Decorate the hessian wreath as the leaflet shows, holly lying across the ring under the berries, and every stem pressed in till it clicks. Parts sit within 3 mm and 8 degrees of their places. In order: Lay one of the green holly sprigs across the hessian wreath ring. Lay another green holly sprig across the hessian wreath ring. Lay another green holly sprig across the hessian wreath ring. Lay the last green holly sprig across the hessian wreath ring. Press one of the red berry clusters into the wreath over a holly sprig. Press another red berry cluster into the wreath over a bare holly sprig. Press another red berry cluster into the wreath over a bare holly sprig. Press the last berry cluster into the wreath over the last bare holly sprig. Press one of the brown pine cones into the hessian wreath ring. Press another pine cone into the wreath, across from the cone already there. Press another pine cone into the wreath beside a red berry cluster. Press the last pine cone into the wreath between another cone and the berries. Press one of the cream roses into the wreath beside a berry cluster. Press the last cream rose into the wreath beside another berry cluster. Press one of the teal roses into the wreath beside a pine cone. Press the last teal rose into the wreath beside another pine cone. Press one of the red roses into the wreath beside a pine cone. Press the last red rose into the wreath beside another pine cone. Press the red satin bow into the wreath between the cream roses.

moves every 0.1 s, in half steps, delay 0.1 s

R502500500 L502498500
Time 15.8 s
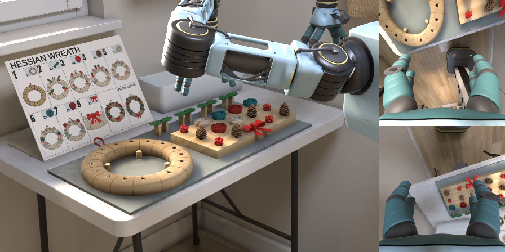C523 R595625685500600500412500453112t519434631i519566631m481566631r481434631e670581670 L509626618500600500588500547112t519566631i519434631m481434631r481566631e500583543

hold
hold
hold
R504498497
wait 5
B501500502
B503501509
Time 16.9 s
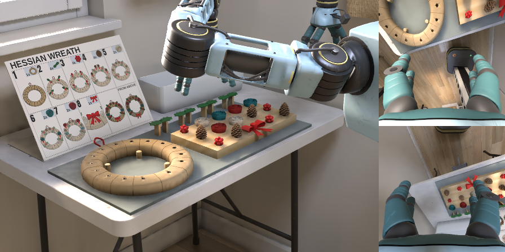C523 R595625685500600500412500453112t519434631i519566631m481566631r481434631e670581670 L509626618500600500588500547112t519566631i519434631m481434631r481566631e500583543

B507502518
B510503528
B514504537
B517505545
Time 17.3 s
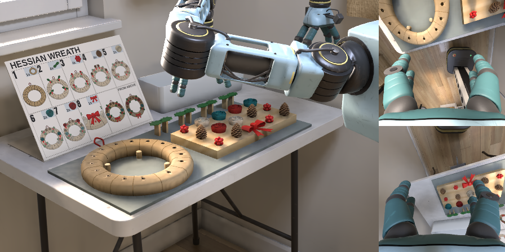C523 R586625686500600500415500448112t519434631i519566631m481566631r481434631e659581676 L504626613500600500585500552112t519566631i519434631m481434631r481566631e499583537

B520506553
L502500498 B522507560
B525508567
B527509573
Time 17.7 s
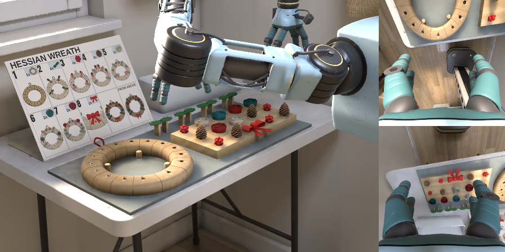C523 R565625684500600500422500437112t519434631i519566631m481566631r481434631e640581683 L493626602500600500578500563112t519566631i519434631m481434631r481566631e498583526

B529510578
B530511582
B531511585
B531511586
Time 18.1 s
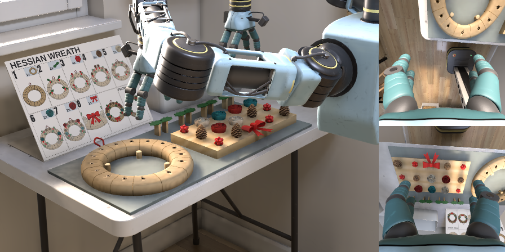C523 R530625676500600500438500422112t519434631i519566631m481566631r481434631e604581691 L478626580500600500562500578112t519566631i519434631m481434631r481566631e499583507

B532511587
B532511587
B531511586
B530511584
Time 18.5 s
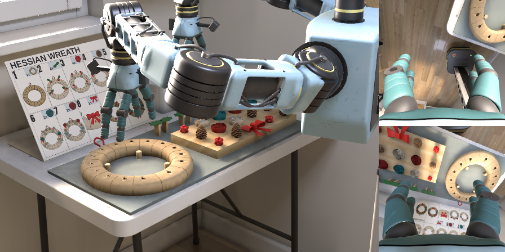C523 R494625657500600500459500409112t519434631i519566631m481566631r481434631e562581690 L467626551500600500541500591112t519566631i519434631m481434631r481566631e505583486

B529510580
B528509576
B526508570
B524508564
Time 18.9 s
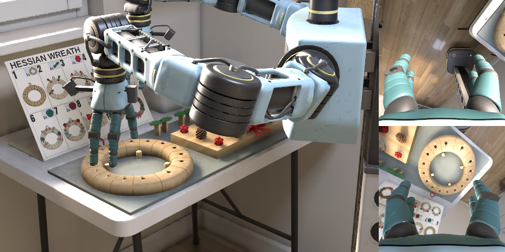C523 R463625629500600500483500401112t519434631i519566631m481566631r481434631e517581677 L464626519500600500516500599112t519566631i519434631m481434631r481566631e519583464

B521507557
B519506550
B516505542
B512504533
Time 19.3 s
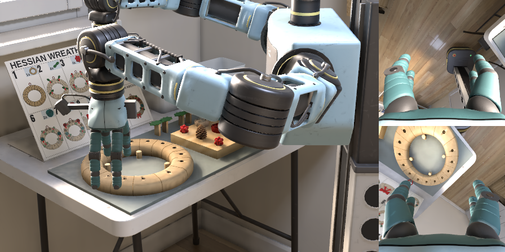C523 R449625610500600500497500400112t519434631i519566631m481566631r481434631e499581667 L465626502500600500502500600112t519566631i519434631m481434631r481566631e526583457

B508502524
B505501514
hold
hold
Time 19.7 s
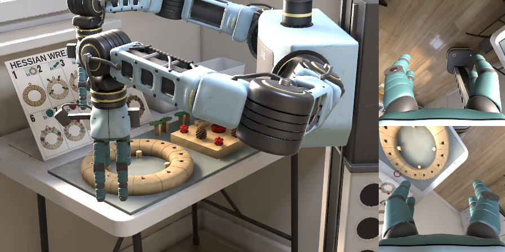C523 R443625599500600500505500400112t519434631i519566631m481566631r481434631e488581660 L467626493500600500495500600112t519566631i519434631m481434631r481566631e531583452

hold
hold
hold
R502498502 L502498502
R502492502e500492498 L502490502e498492500
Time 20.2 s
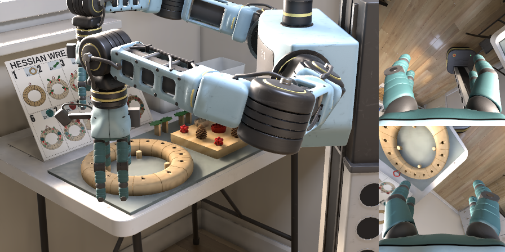C523 R443625599500600500505500400112t519434631i519566631m481566631r481434631e488581660 L467626493500600500495500600112t519566631i519434631m481434631r481566631e531583452

R502480502e500482498 L502478502e498480500
R502464502e500466498 L502464502e498464500
R502450502e500454498 L502450502e496452501
R502436502e499444496 L502438502e496442503
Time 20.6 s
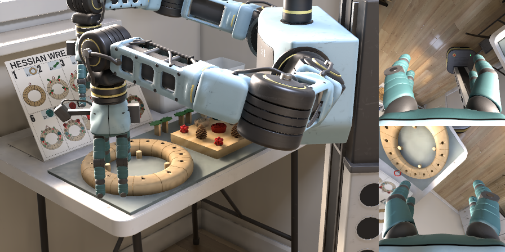C523 R443623599500600500505500400112t519434631i519566631m481566631r481434631e488579660 L467623493500600500495500600112t519566631i519434631m481434631r481566631e531580452

R502434502e499442496 L502434502e496442503
R502438502e499444496 L502436502e496444503
R502444502e500448498 L502444502e496448501
R502446502e498448498 L502446502e496446501
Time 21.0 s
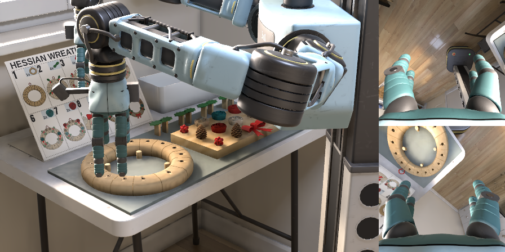C523 R443612599500600500505500400112t519434631i519566631m481566631r481434631e488567660 L467612493500600500495500600112t519566631i519434631m481434631r481566631e531569453

R502442502e498444498 L502442502e496442501
R502440502e500442498 L502440502e496440501
R502440502e500442498 L502440502e496440501
R502442502e500442498 L502442502e496440501
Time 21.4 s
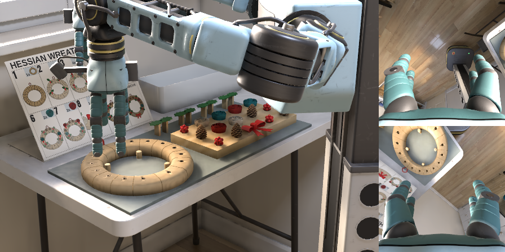C523 R443604599500600500505500400112t519434631i519566631m481566631r481434631e488561660 L467604493500600500495500600112t519566631i519434631m481434631r481566631e531563453

R502440502e500442498 L502440502e496440501
R502440502e500442498 L502438502e496440503
R502442502e500444498 L502442502e496442503
R502446502e500446498 L502444502e496444503
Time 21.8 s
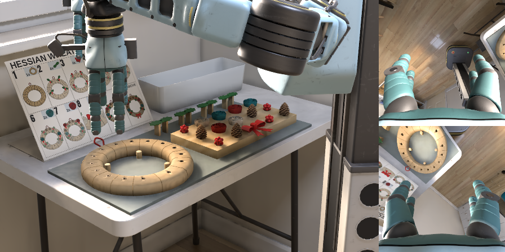C523 R443593599500600500505500400112t519434631i519566631m481566631r481434631e488549660 L467594493500600500495500600112t519566631i519434631m481434631r481566631e531551453

R502448502e498448498 L503448504e496446501
R502448502e498448498 L503448504e496444501
R502452502e498448500 L502452502e498444500
R503462504e498456500 L502462502e498454500
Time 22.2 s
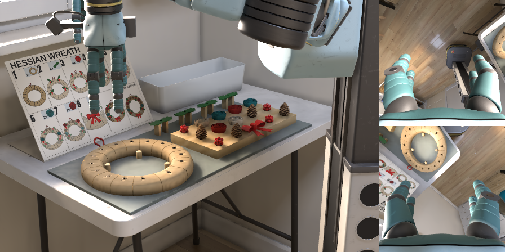C523 R443586599500600500505500400112t519434631i519566631m481566631r481434631e488542660 L467586493500600500495500600112t519566631i519434631m481434631r481566631e531544453

L502476502
hold
R502496502
hold
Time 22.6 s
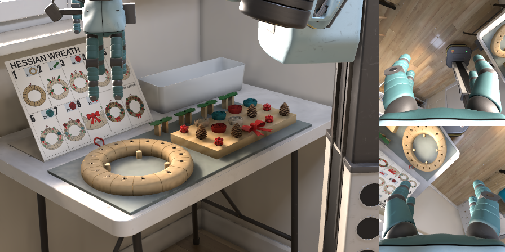C523 R443581599500600500505500400112t519434631i519566631m481566631r481434631e488537661 L467582493500600500495500600112t519566631i519434631m481434631r481566631e531539452

hold
hold
hold
R502500500498500500500
R503508493494498499500
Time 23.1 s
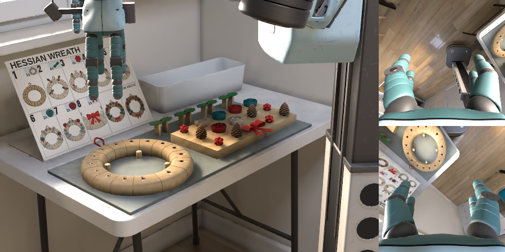C523 R443581599500600500505500400112t519434631i519566631m481566631r481434631e488537660 L467582493500600500495500600112t519566631i519434631m481434631r481566631e531539452

R502518481487496498500
R505532466479494498500
R507544452469492496500
R510556437458490496500
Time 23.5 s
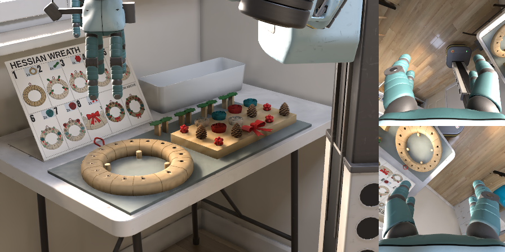C523 R443584595501600493507493401112t519434631i519566631m481566631r481434631e488539661 L467582493500600500495500600112t519566631i519434631m481434631r481566631e531539452

R511562424450490496500
R513566412440492496500
R515566403430494498500
R516560399422500497500e513600522
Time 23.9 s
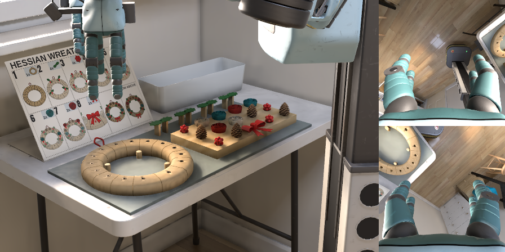C523 R444594582505594467512466407112t519434631i519566631m481566631r481434631e487547662 L467582493500600500495500600112t519566631i519434631m481434631r481566631e531539452

R514552399416508501500e521612522
R508540407411518502500
R498532421409528502500
R486522442407542505500
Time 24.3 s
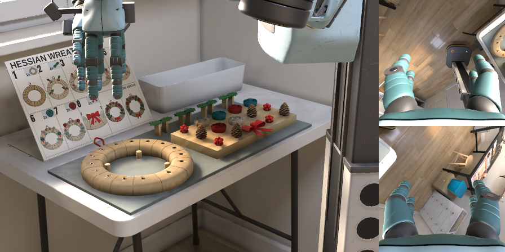C523 R446602565504570429508429430112t519434631i519566631m481566631r481434631e489563665 L467582493500600500495500600112t519566631i519434631m481434631r481566631e531539452

R477498456404552511500
R471452457402558522500
R470386451401560536500e549596488
R470330455403566544500e532584465
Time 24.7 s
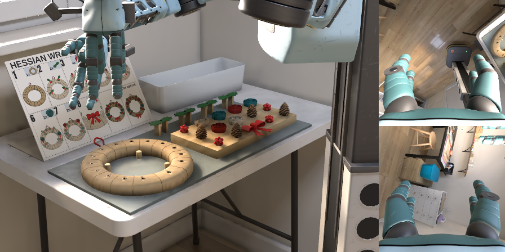C523 R441597554474519405503402480112t519434631i519566631m481566631r481434631e500585669 L467582493500600500495500600112t519566631i519434631m481434631r481566631e531539452

R469302478411578543500e522574449
R466310515422592530500e520574437
R462346557439602510500e524576428
R460406596456610484500e531580422
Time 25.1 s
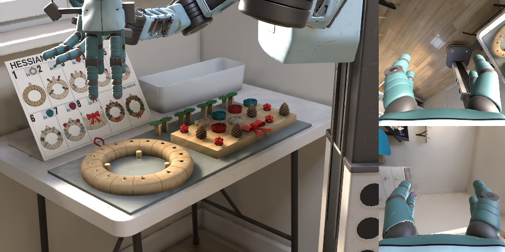C523 R435569552442474423521404516112t519434631i519566631m481566631r481434631e502592664 L467582493500600500495500600112t519566631i519434631m481434631r481566631e531539452

R454486634473612448500e548586415
R449596670488602402500e578596411
R460704688497578364500e608600411
R493770697498552347500e629592423
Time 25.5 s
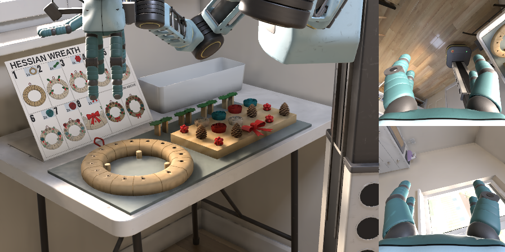C523 R426568574404491472503402521112t519434631i519566631m481566631r481434631e508604652 L467582493500600500495500600112t519566631i519434631m481434631r481566631e531539452

R531778712493538356500e631572441
R559746739494538379500e617550464
R579706761496542399500e601532486
R604674771499546413500e587520499
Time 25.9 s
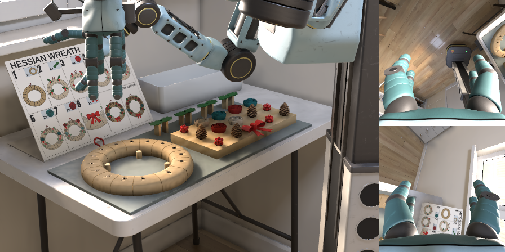C523 R429611609420560493441425530112t519434631i519566631m481566631r481434631e529617643 L467582493500600500495500600112t519566631i519434631m481434631r481566631e531539452

R630648761498544421500e581512506
R655628740497540427500e578506511
R674606714495536434500e574502512
R682586685492532440500e572500512
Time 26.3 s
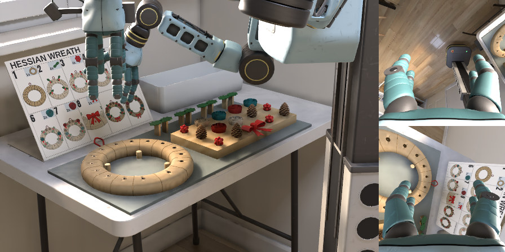C523 R453638654456590506423459548112t519434631i519566631m481566631r481434631e547620645 L467582493500600500495500600112t519566631i519434631m481434631r481566631e531539452

R684566661491528447500e566496513
R679548637490526453500e562494512
R670534615492522459500e555492511
R656520593491520465500e551492510
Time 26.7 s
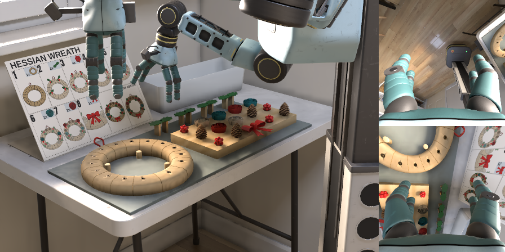C523 R479647676479598505422480560112t519434631i519566631m481566631r481434631e555620646 L467582493500600500495500600112t519566631i519434631m481434631r481566631e531539452

R637512574492516471500e545490509
R618504558493514475500e536490509
R595500544494510481500e530492506
R572498532497508484500
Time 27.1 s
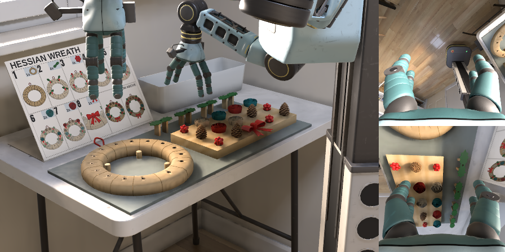C523 R500649687494600501426495567112t519434631i519566631m481566631r481434631e564618647 L467582493500600500495500600112t519566631i519434631m481434631r481566631e531539453

R549498521498506490500
R527498513
hold
hold
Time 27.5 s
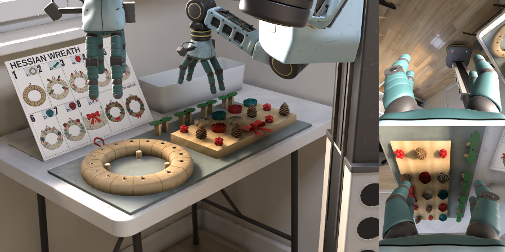C523 R508649691499600500428500569112t519434631i519566631m481566631r481434631e567617648 L467582493500600500495500600112t519566631i519434631m481434631r481566631e531539453

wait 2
R506502509t500509500i500491500m500491500r500509500
R510504520t500512500i500488500m500488500r500512500
R517508535t500511500i500489500m500489500r500511500
R522512549t500511500i500489500m500489500r500511500
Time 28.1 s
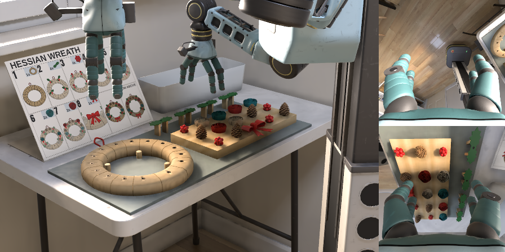C523 R509649692500600500428500569102t519441632i519560632m481560632r481441632e567617648 L467582493500600500495500600112t519566631i519434631m481434631r481566631e531539453

R529516563t500511500i500489500m500489500r500511500
R532520575t500511495i500489497m500489497r500511497
R535522581t500511488i500489491m500489491r500511491
R535522583t500516482i500487485m500487485r500513485
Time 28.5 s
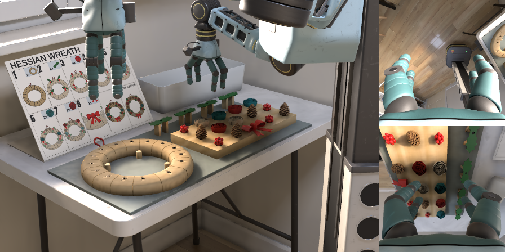C523 R513652703500600499428500569072t519457629i519545630m481545630r481455630e567616654 L467582493500600500495500600112t519566631i519434631m481434631r481566631e531539453

R537522584t500514485i500485483m500485483r500515483
R537524584502500500500t500510490i500487486m500487486r500513486
R537526584t500501499i500496498m500496498r500504498
R537526582t500509495i500485494m500485494r500515494
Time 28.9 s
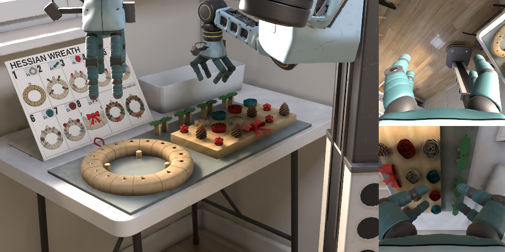C523 R518655714500600499428500569042t519472613i519530615m481530615r481470615e567614658 L467582493500600500495500600112t519566631i519434631m481434631r481566631e531539453

R537526582t500503498i500496498m500496498r500504498
R537528582t500509495i500486492m500486492r500514492
R537530582t500496501i500504499m500504499r500495499
R537532580
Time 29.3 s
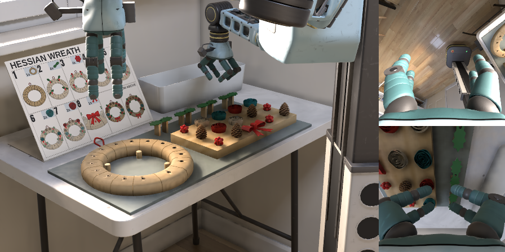C523 R523660728500600499428501569027t519478609i519521611m481521611r481479611e566611665 L467582493500600500495500600112t519566631i519434631m481434631r481566631e531539453

R537536580
R534538577
R530536567i500502500m500502500r500499500
R526534556
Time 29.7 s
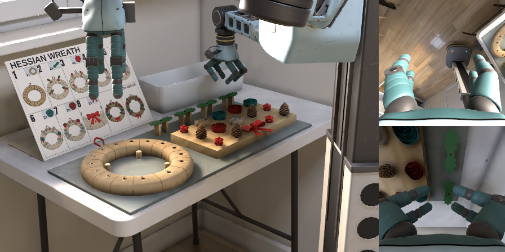C523 R529666742500600499428501569036t519474611i519525611m481525611r481474611e562605675 L467582493500600500495500600112t519566631i519434631m481434631r481566631e531539453

R520528541
R516522527
R509514516
R506506507
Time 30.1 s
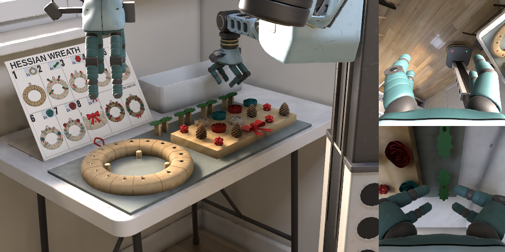C523 R532671749500600499428500569037t519474611i519526611m481526611r481474611e559603679 L467582493500600500495500600112t519566631i519434631m481434631r481566631e531539453

hold
hold
hold
hold
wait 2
